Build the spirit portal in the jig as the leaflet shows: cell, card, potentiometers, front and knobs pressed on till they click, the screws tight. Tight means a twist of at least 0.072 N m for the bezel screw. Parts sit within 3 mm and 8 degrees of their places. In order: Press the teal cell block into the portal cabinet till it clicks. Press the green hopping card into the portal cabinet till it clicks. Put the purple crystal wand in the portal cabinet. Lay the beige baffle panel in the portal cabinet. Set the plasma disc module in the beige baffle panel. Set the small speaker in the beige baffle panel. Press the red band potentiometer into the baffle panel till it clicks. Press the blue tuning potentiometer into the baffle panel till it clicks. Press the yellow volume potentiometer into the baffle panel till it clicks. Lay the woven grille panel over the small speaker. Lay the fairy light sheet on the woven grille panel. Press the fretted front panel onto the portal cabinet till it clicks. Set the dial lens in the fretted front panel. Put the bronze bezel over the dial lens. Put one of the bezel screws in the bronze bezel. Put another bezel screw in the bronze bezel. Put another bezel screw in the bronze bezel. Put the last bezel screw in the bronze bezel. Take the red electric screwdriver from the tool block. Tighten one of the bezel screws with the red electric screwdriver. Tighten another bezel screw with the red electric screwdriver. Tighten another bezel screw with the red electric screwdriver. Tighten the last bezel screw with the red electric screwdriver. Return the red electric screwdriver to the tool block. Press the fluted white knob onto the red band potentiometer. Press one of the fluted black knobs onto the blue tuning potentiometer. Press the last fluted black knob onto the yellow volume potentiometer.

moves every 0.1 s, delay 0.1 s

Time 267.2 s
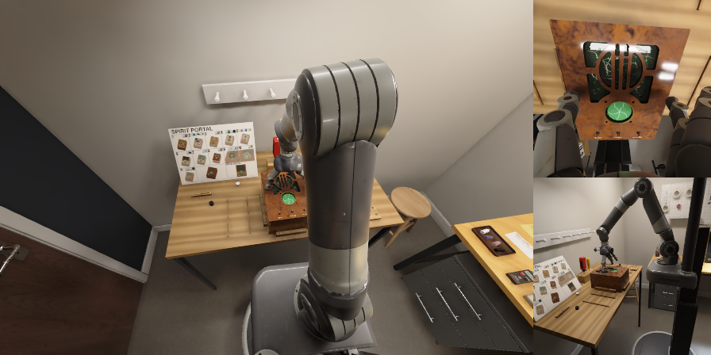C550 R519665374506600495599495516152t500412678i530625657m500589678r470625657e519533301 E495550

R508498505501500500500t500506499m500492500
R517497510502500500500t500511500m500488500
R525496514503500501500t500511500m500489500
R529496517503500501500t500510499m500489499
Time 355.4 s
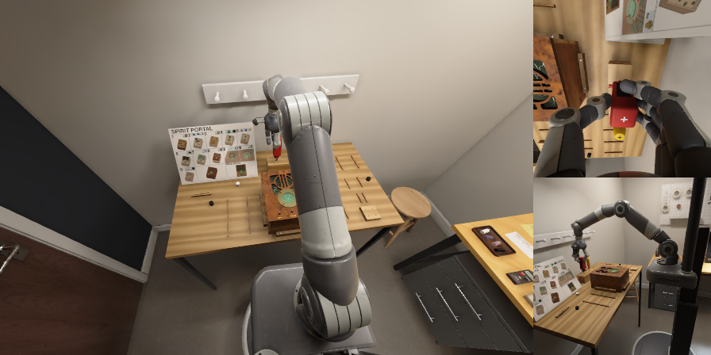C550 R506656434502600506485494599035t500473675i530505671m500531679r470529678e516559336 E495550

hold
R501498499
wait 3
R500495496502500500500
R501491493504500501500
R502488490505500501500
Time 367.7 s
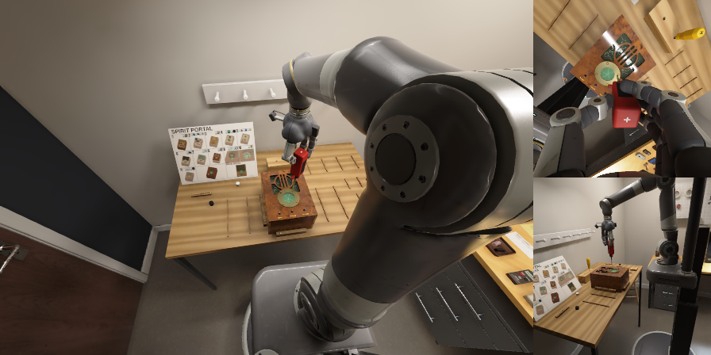C550 R523620371507600505558492581035t500476674i530505671m500534679r470532679e532525273 E495550

R500499500500500499500
Rt500533484m500470491r500471491
hold
hold
R500500499501500499500
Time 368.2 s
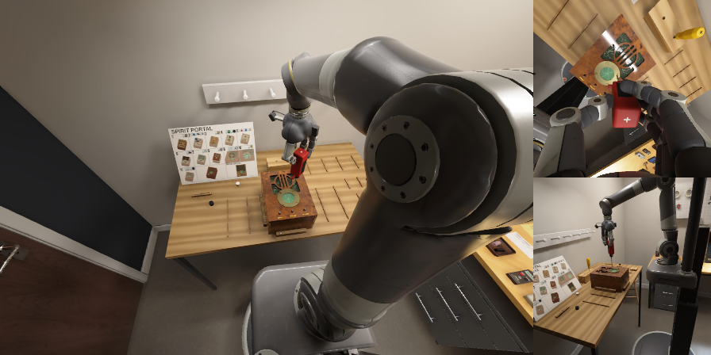C550 R523620371508600505558491581035t500476674i530505671m500534679r470532679e532525273 E495550

R499502498503500497500
R499502498
R499502499
R500504500
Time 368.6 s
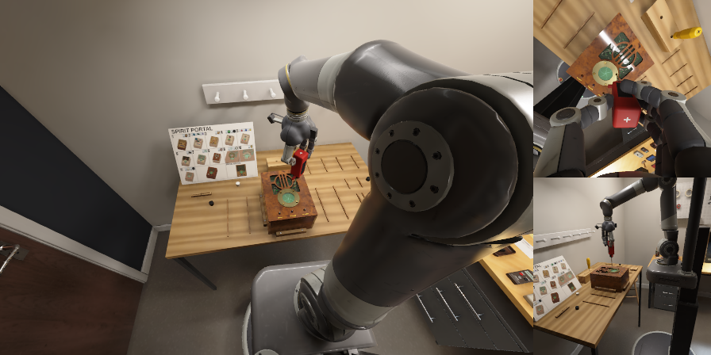C550 R523620370511599508558488581035t500476674i530505671m500534679r470532679e532525272 E495550

R500504500
R500504499
R500504499
R500504500
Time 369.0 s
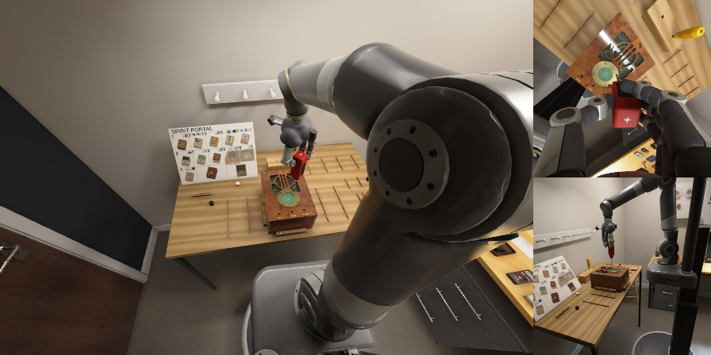C550 R523622370511599508558488581035t500476674i530505671m500534679r470532679e532525272 E495550

R500506500
R500507500
R501508499
hold
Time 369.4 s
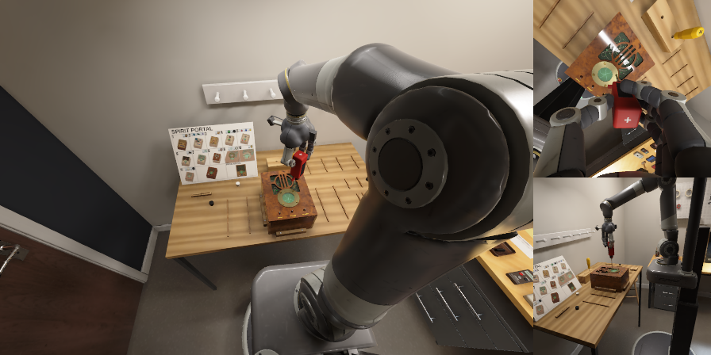C550 R523623371511599508558487581035t500476673i530505671m500534679r470532679e532525273 E495550

hold
R500508500
R500509500
hold
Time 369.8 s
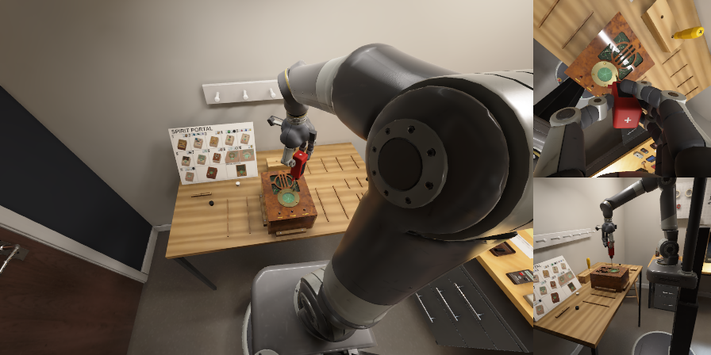C550 R523623371511599508558487581035t500476673i530505671m500534679r470532679e532525273 E495550

hold
hold
R501509499
hold
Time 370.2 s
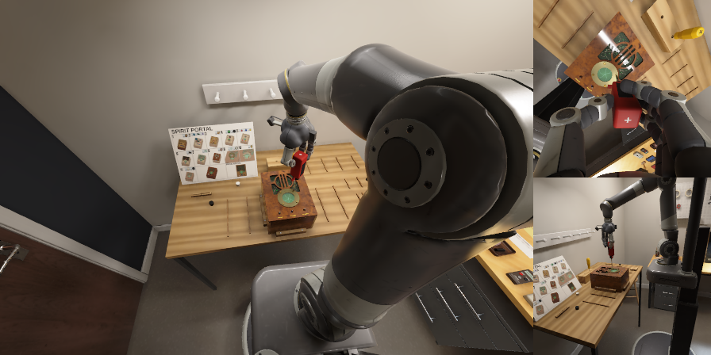C550 R523623371511599508558487581035t500476673i530505671m500534679r470532679e532525273 E495550

R500509499
hold
hold
hold
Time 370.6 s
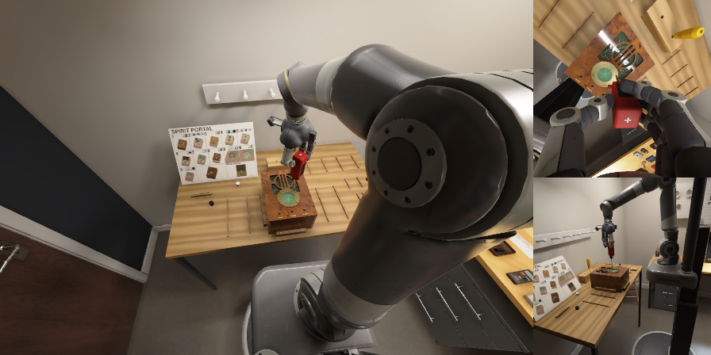C550 R523623371511599508558487581035t500476673i530505671m500534679r470532679e532525273 E495550

hold
hold
hold
hold
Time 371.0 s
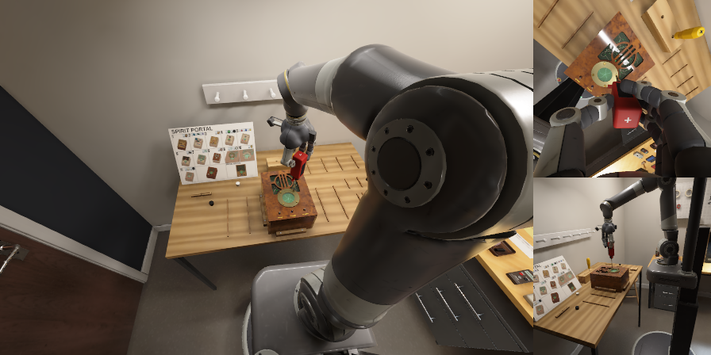C550 R523623371511599508558487581035t500476673i530505671m500534679r470532679e532525273 E495550

hold
hold
hold
hold
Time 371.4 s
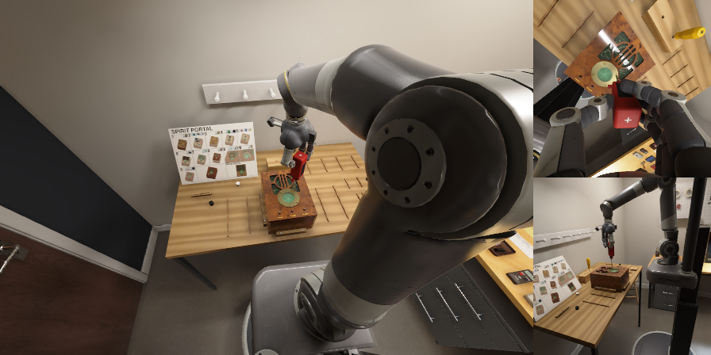C550 R523624371511599508557487581035t500476673i530505671m500534679r470533679e532525273 E495550

hold
hold
hold
hold
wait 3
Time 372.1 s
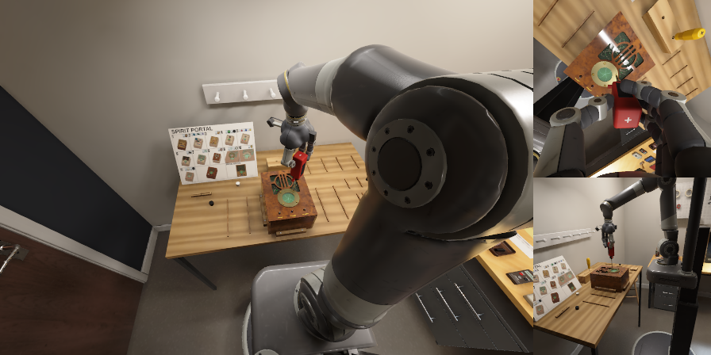C550 R523624371511599508556487582035t500476673i530505671m500534679r470533679e532525273 E495550

hold
R501504499
R501501499499501501500
R501499499499500501500
R500498499500499500500
R500497499500498500500
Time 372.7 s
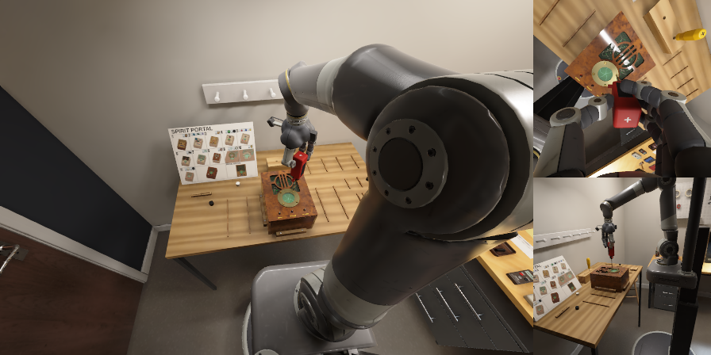C550 R523623370511599508555488582035t500476673i530505671m500534679r470533679e532525272 E495550

R500497499500498500500
R500497499500497500500
R500498499500497500500
hold
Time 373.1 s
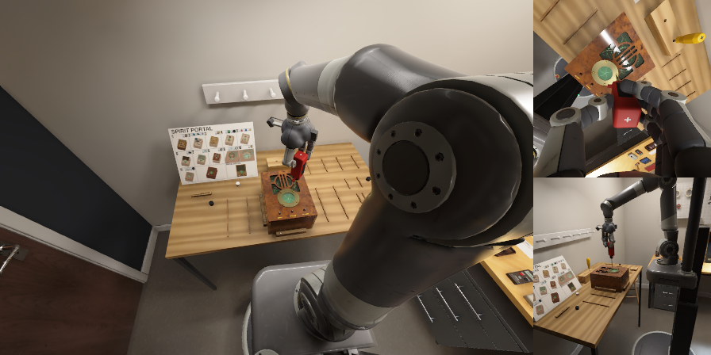C550 R523623370510599508552488585035t500476673i530505671m500534679r470532679e532525271 E495550

hold
R500493498
R500488495
R502489486500502500500
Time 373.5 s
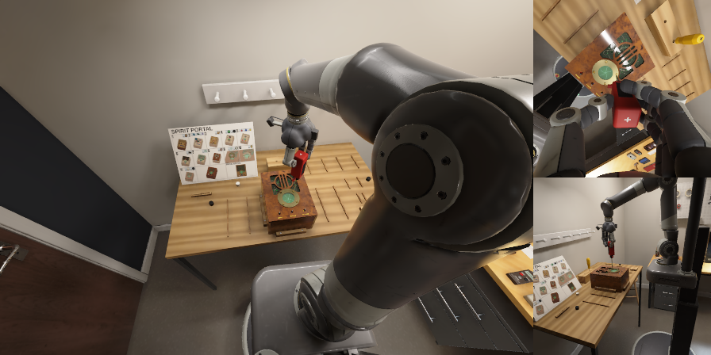C550 R523621369510599508551488585035t500476673i530505671m500534679r470532679e532525270 E495550

R504494477500504500500
R505498474499505500500
R504499476499504500500
R502501483500503500500
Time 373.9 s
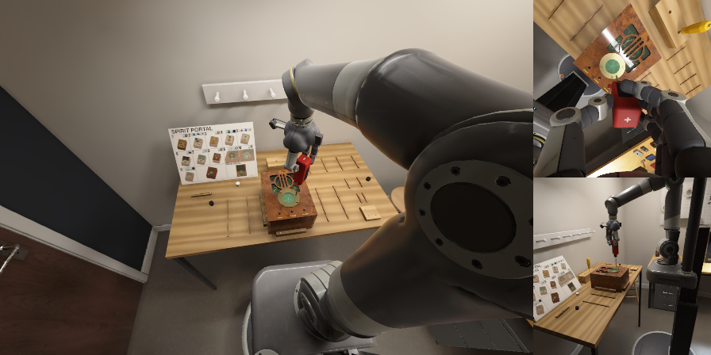C550 R524619360510599508556488582035t500476673i530505671m500534679r470532679e536524263 E495550

R501502489500502500500e507500492
R501501495
hold
hold
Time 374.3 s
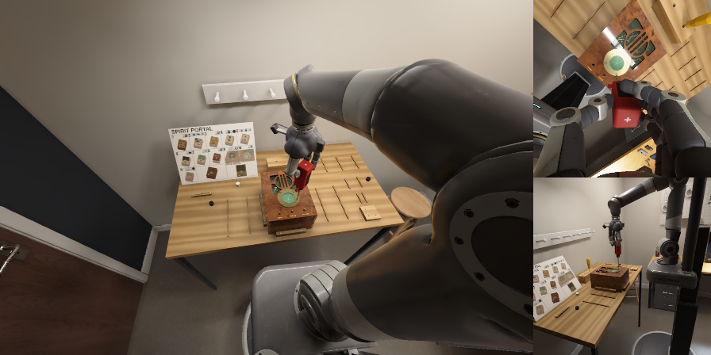C550 R525620356510599508558488581035t500476673i530505671m500534679r470532679e539525258 E495550

hold
R500499499
hold
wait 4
R499500500500500499500
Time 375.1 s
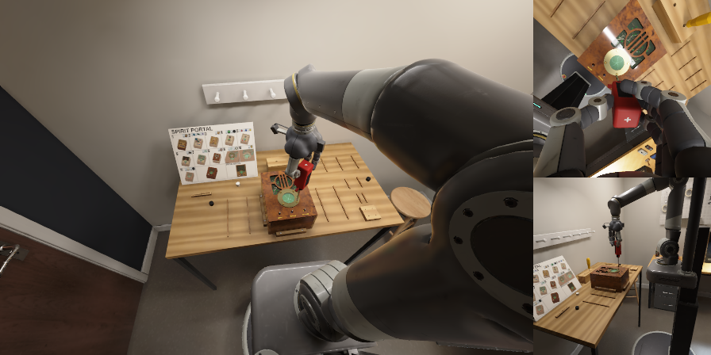C550 R525620356510599507558488581035t500476673i530505671m500534679r470532679e539525258 E495550

R499502499501500498500
R499503499
R499503499
R500503500
